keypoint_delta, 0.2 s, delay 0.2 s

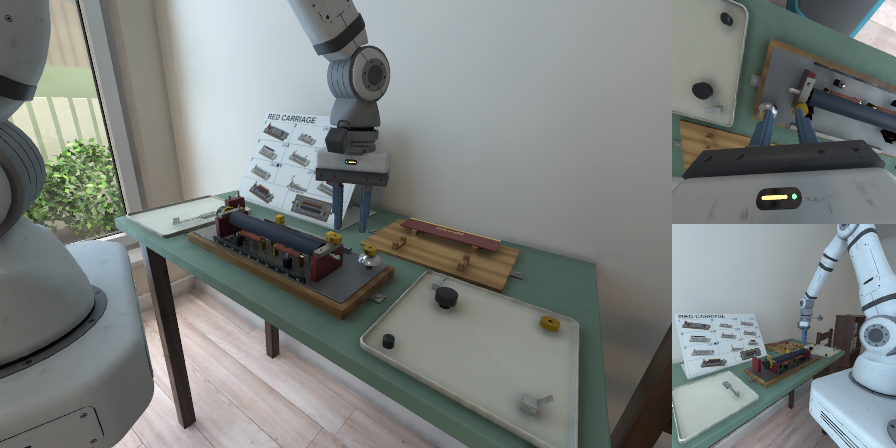R 31 190 483, 1 100 0, -97 0 23, 31. Base. Camera 307, 1 37 93, 100 -4 0

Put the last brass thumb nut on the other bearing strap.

R595495464506501505494501495
